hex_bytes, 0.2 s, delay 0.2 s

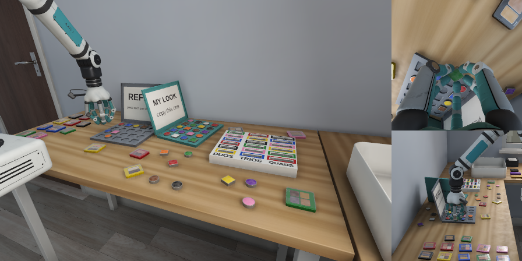R -424 285 850, 0 100 1, 68 0 74, 28, tips 0 -22 146, 20 -6 146, 13 18 147, -13 18 146, -21 -7 146. Base. Camera 333, -2 38 92, 100 4 0

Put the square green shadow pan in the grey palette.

6D46E68397FA811641EA5800800800800800800800800800800800800800800800800800800
